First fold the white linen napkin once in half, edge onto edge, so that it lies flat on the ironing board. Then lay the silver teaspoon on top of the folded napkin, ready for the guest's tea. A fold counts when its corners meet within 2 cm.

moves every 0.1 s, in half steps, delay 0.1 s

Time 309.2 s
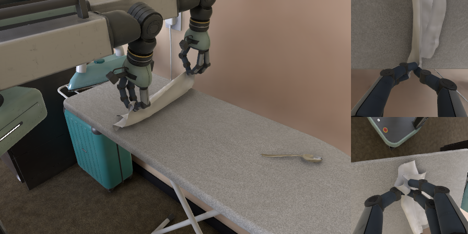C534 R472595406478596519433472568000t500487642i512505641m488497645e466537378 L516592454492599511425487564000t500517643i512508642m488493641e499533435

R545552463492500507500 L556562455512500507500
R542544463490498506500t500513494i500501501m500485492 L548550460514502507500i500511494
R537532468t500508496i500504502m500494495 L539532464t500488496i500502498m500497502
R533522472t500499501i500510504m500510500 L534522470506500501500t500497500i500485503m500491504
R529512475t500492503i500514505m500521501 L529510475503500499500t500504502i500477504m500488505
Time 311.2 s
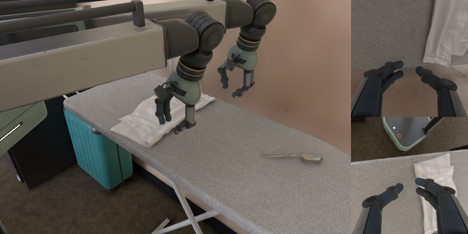C534 R497590385474596512433473570025t500479646i512520646m488521647e491532365 L543590432488597521426477563025t500522646i512479647m488480646e526531413

R495466502499500502500 L495464502
hold
hold
hold
R488504510501500498500t500506500i500495500m500494500 L486504506498500499500t500495500i500506500m500505500
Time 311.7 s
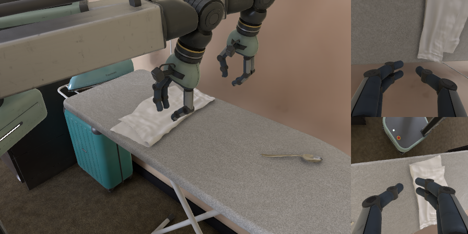C534 R496584386473596512434473570025t500479646i512520646m488521647e491528366 L542584433488597521426477563025t500522646i512479647m488480646e526527413

R475510525502500496500 L468510517493500496500
R457520547502500492500t500506500i500495500m500494500 L445520532486500493500t500495500i500506500m500505500
R444526563501500489500t500506500i500495500m500494500 L426526545480500487500t500495500i500506500m500505500
R434530574501502485500t500506500i500495500m500494500 L416532553476500485500t500495500i500506500m500505500
R429532578501502485500t500506500i500495500m500494500 L409534556473500483500t500495500i500506500m500505500
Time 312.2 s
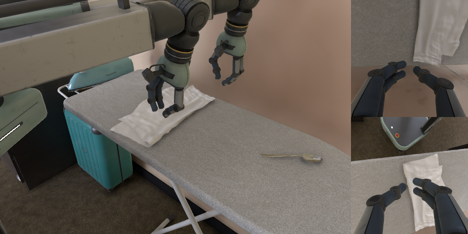C534 R489588394478597512432476570009t500487646i512513647m488513647e480532374 L533588439493599512425486564011t500515646i512487647m488486647e511530424

R427534579502502483500t500506500i500495500m500494500 L407534555471500482500t500495500i500506500m500505500
R427538577503500486500t500505500i500495500m500494500 L410536554473500483500t500495500i500506500m500505500
R432548573502500488500i500495500m500495499 L414546552478500486500t500495500m500505500
R439556567502500492500t500503498i500498499 L424556546485500490500t500498499i500503499m500502499
R455562551t500511495i500493497m500491496 L442564533489500494500t500490495i500509495m500508496
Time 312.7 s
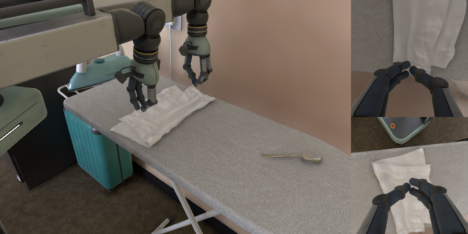C534 R476596410488598513431482570000t500494646i512507647m488506647e465537384 L516596449504600494424507565000t500508646i512495647m488493647e492536439

R470564531t500519489i500486493m500485492 L462564521t500482490i500515492m500515493
R485554515t500520488i500485492m500483491 L481552510t500477486i500519490m500518491
R494540503t500512494i500491496m500489495 L492538502t500484491i500514493m500512494
R495520493t500505498i500497499m500495498 L488520498t500491495i500508496m500506497
R493508483t500498501i500502501m500500501 L480508496t500498499i500502499m500501500
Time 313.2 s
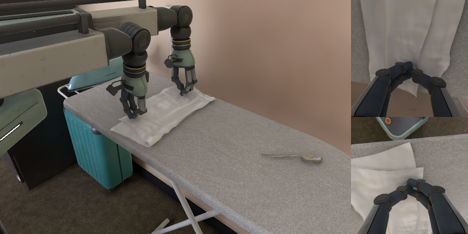C534 R469609418490599514431483570000t500498644i512504645m488503646e458548390 L507609454507599489425512565000t500502643i512499645m488498644e483548446

R493500476t500503498i500498499m500496498 L471500496t500503501i500499501m500497502
R492500473t500513492i500490495m500488494 L466498496t500493496i500507497m500505498
R492500473t500522486i500482491m500481489 L466500496t500484490i500515492m500512493
R492500473t500522486i500483491 L466500496t500479487i500518490m500516491
R492498473t500520487 L467498494i500518490
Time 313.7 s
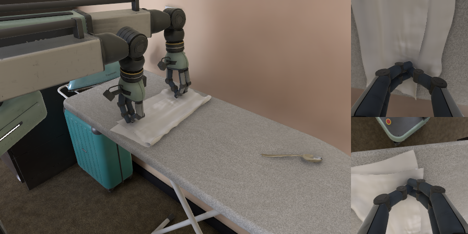C534 R467610414490598514431483570000t500499643i512503645m488502645e456549387 L502610454507599490425512565000t500503643i512499645m488498645e478548445

R492498473 L467498494i500517491
R492498473t500519488 L466498496
R491498475 L466498496
R491498475 L466498496
R492496477 L469496495
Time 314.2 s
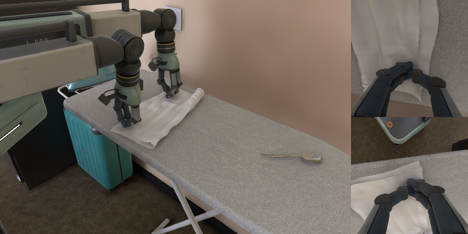C534 R465610408490599514431483570000t500501643i512503645m488502645e454549381 L494610453507599490425512565000t500501642i512500645m488499644e469548443

R495484484 L480484496
R498470490 L490468497
R500450496 L498448499
R501436498 L499436497
R501426498 L501426498
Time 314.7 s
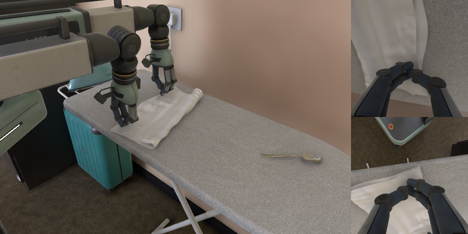C534 R465605405490599514431483570000t500501643i512503645m488502645e453543379 L490605453507599490425512565000t500501642i512500645m488499644e467542443

R501426498t500514491i500488494m500487493 L499426497t500484490i500514492m500513493
R499436497t500508495i500493497m500491496 L501434498t500490494i500509495m500508496
R499448497t500503498i500497499m500496498 L501448498t500496498i500504498m500503499
R498468499t500498500i500502500m500500499 L501468498t500502500i500499500m500498501
Rt500498501i500503501m500501501 Lt500503501i500498501m500497502
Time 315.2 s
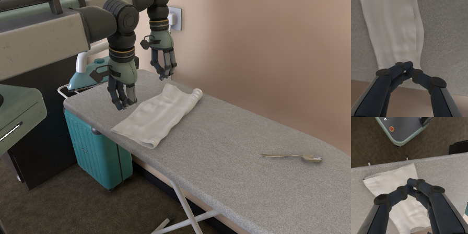C534 R465592405490599514431483570000t500499643i512503645m488502646e453533379 L490592453507599490425512565000t500502643i512499645m488498644e467533443

Rt500498500m500501500 Lm500497501
R501498498 Lt500502501
Lt500502500i500499500
hold
L505500498499500497500t500509501i500491501m500492501
L513504498497498494500t500522503i500482502m500482502
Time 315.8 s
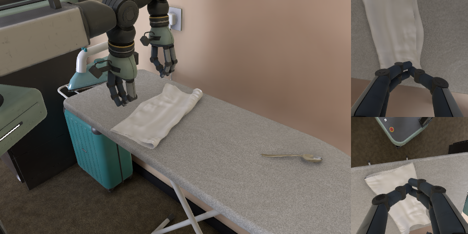C534 R465590406490599514431483570000t500497643i512505646m488504646e453532379 L491590453507599489425512565000t500507643i512495646m488493646e467532443

L519508499494496490500t500528502i500471501m500477501
L525510500491496486500t500522500m500478500
L530512500489496483500i500484499
Rt500499500i500499500 L532514499488496480500
Ri500499500 L532516499487494477500t500501500
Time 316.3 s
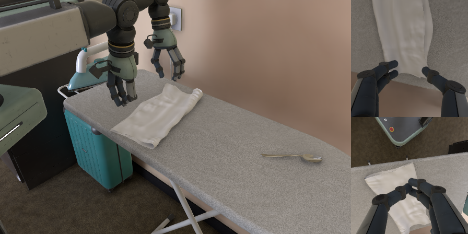C534 R465590406490599514431483570000t500497643i512505646m488504646e453532379 L496593453517597483425524561052t500536645i512466647m488466647e467535446

L532516499485494476500i500499500
L531516501485494476500t500499501i500501500
L531516501485496476500i500501500
L531520501484496478500
L530526500484496478500m500501500
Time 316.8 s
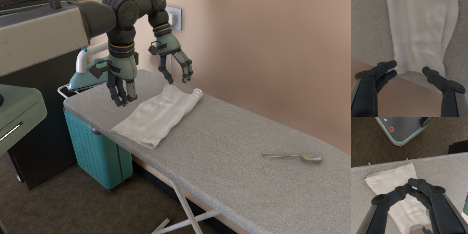C534 R465590406490599514431483570000t500496643i512505646m488504646e453532379 L504597453534590474428543555053t500535646i512466647m488465647e465542451

L525530500487496482500
L520534497491496486500
L513530498
L508524498
L503518499
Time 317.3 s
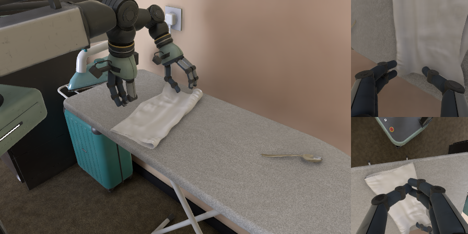C534 R465590406490599514431483570000t500496643i512505646m488504646e453532379 L508603453543585469432553550052t500535646i512466647m488466647e464549454

L502516496
Rm500501501 L506510492
L513504484
L520502479t500502500
L521502477
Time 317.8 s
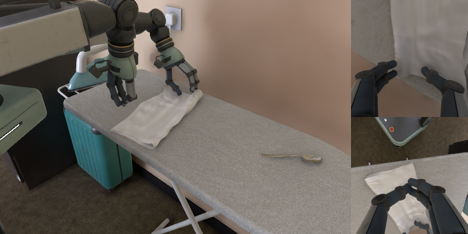C534 R464590406490599514431483570000t500496643i512505646m488504646e453532379 L509606452543585469431553550050t500533645i512466647m488466647e465552454

L516502483
Lt500503501
Lt500504501
hold
Lt500504501
R500498496 L502502496498500499500t500501501i500501500m500501500
R500494487 L499502497495500493500t500497500i500504499m500504499
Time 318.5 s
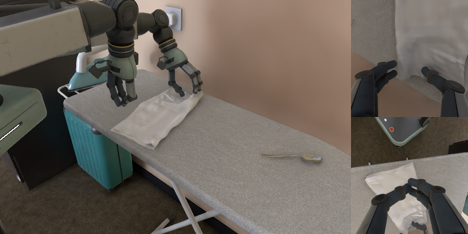C534 R464590405490599514431483570000t500496643i512505646m488504646e453532379 L511606450543585469431553550051t500534645i512466647m488466647e467551451

R501490473 L496502500490500488500i500505500m500505500
R501482455 L494502503490500485500t500493499i500506499m500506499
R499476438m500500499 L493500505490500488500t500498500i500504500m500504500
R498470422 L495502502497500494500t500496500i500503500m500503500
R498466410 L496502500503500504500t500491498i500508499m500508499
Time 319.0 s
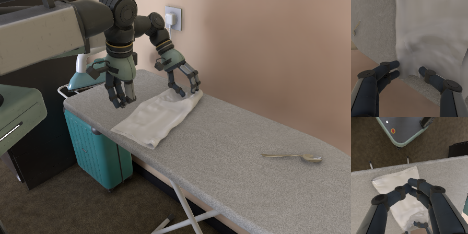C534 R464587398490598514431483570000t500496643i512505646m488504646e452529370 L510606451549580464436560547038t500527645i512472646m488472646e463555454

R499464404 L502502496510500515500t500499500i500502500m500502500
R498464402 L506502494518500525500t500506501i500496500m500496500
R498464402t500500501 L509502491523500530500i500494501
R498464402 L510502490525500534500t500509501i500494500m500493500
R498464402 L513504489525500534500t500510501i500496500
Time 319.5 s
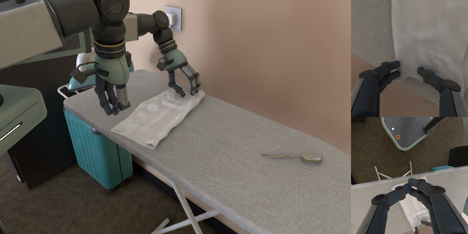C534 R464580379490598514431483570000t500496643i512505646m488504646e450524355 L511607450539587471429548551036t500525644i512472646m488472646e468551451

R498464402 L513504489523500533500t500512501i500495500m500495500
R498464402 L512506490523500530500t500513501
R499464404 L512506490521500529500t500515501i500495500m500495500
R499466413m500499501 L511508492520500526500t500514501
R498472422 L509510491517500523500t500514501i500494500m500495500
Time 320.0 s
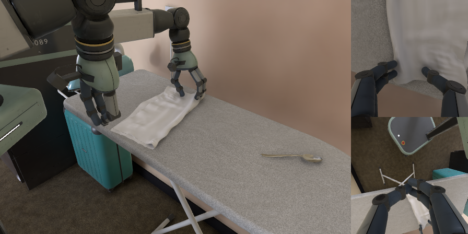C534 R464572356490598514431483570000t500496644i512505646m488505646e448518334 L513608449515598489421519558055t500538645i512465646m488465646e485547440

R499478438m500499500 L508508493513500518500
R499484454 L506508494510500515500t500509500i500496500m500496500
R500490475t500501500 L506506494506500510500t500506500
R499494488 L505504496505500507500i500501500m500501500
L503502495504500505500t500494500i500505500m500506500
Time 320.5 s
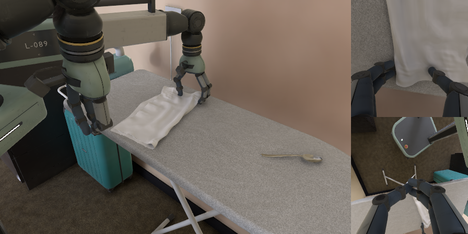C534 R463568346490598514431483570000t500496644i512505646m488504646e448515327 L514609448503600498419504559072t500549645i512460646m488460646e491547436

L502498496504500505500t500494500i500499500m500499500
L501484498t500494500
L503466499i500503500m500503500
L504444500t500498500i500498500m500498500
L508430502
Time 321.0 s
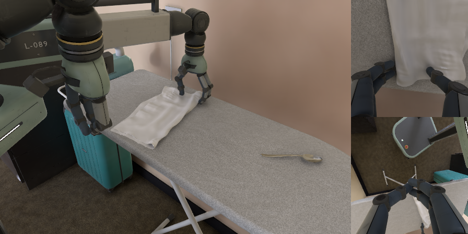C534 R463568345490599514431483570000t500497644i512505646m488505646e447515327 L515607447500600500419500559064t500544645i512462646m488462646e493544435

L512418502
L518418505
L519426503
L516440504
L511462501
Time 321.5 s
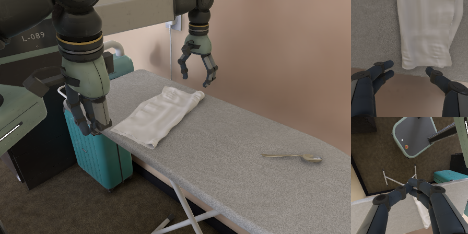C534 R463568345490599514431483570000t500497644i512505646m488505646e448515327 L518591448500600500419500559066t500543645i512459646m488460646e496531436

hold
hold
hold
L496506498496500495500
L494514499492500489500
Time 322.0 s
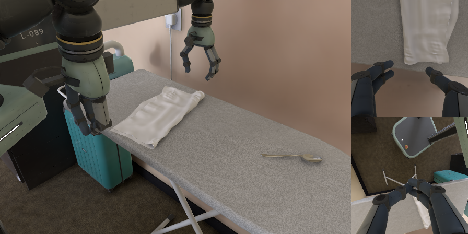C534 R463568345490599514431483570000t500497644i512505646m488505647e448515327 L519588449501600500419501559066t500543645i512459646m488460646e497529436

L488526498487500482500
L486534497484500475500
L484538496478500473500
L486540497477500470500
L488540498477500470500
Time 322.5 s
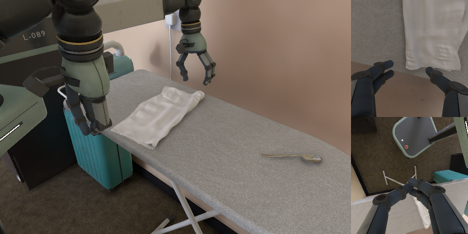C534 R463568345490599514431483570000t500497644i512505646m488505646e447515327 L517594448515598488421519558066t500543645i512459646m488459646e488534440

L488542496478500468500
L492540498482500475500
L494538499487500482500
Rm500498500 L496534498
L499526497
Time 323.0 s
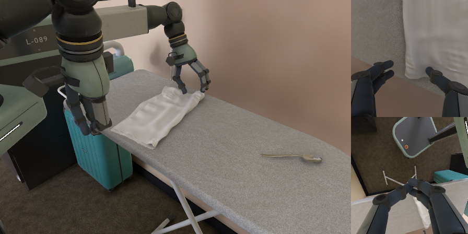C534 R463568345490599514431483570000t500497644i512505646m488505647e447515327 L515604448534591475427542553066t500543645i512459646m488459646e475547447

Rm500498499 L506516494
L514504491
Rm500499499 L521502486
L524502485
L524502485
